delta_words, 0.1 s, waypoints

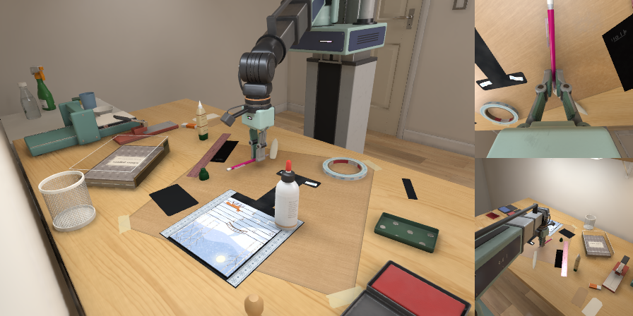R 37 349 723, -2 100 -2, -61 0 79, 6. Camera 382, -2 44 90, 100 5 0

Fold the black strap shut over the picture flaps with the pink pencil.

R right 10 up 39 near 19 tipnear 12 cw 20 tipleft 23 close 6
